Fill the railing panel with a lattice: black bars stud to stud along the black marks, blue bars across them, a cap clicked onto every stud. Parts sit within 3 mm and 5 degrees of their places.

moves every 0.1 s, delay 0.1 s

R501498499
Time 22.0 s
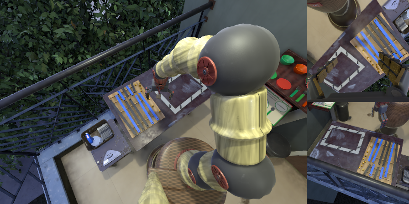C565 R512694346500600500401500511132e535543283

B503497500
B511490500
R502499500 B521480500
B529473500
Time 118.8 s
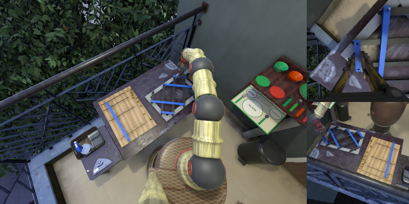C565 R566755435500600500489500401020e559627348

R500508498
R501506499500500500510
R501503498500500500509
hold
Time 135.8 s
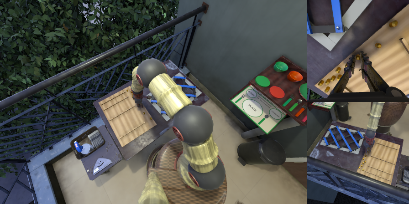C565 R475761362500600500490500401014e502598320

R501491500
R502483500
R506470502
R513463504
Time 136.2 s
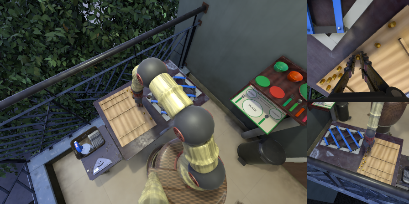C565 R476756362500600500490500401014e504593318

R528469511
R542483516
R546495518
R542501516
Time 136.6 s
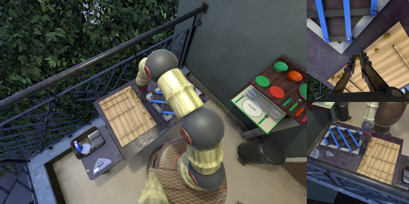C565 R489746368499600500490500401014e515586321

R530506511
R517509506
R507510501
R503509500
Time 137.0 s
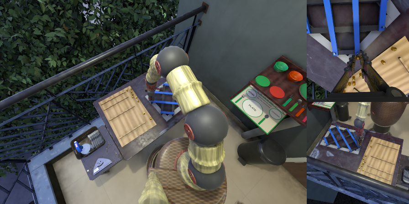C565 R500749372500600499490499401014e519589324

R501504500
R501500499
hold
hold
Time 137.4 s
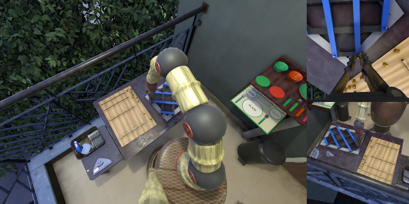C565 R500752372500600500490500401014e519590324

R500501499
R500503499
R501504499
R501503499
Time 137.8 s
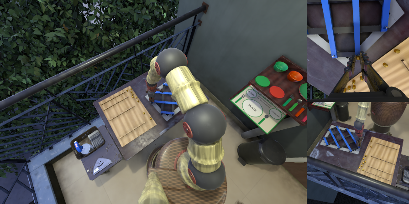C565 R500753372500600500490500401014e519591325

R501502499
hold
hold
hold
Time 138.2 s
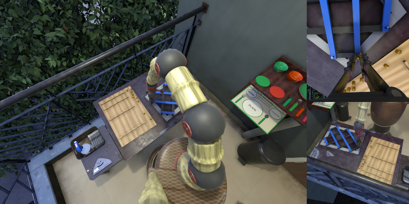C565 R500754372500600500490500401014e518592325

R501502499
R501507499
R500509499
R500508499
R500509499
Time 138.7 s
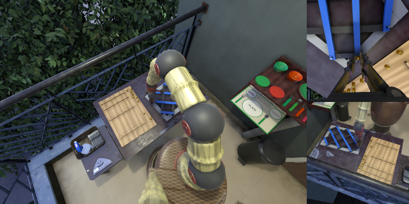C565 R500756372500600500490500401014e518594327

R500508499
R500504499
R501500499
R501498499
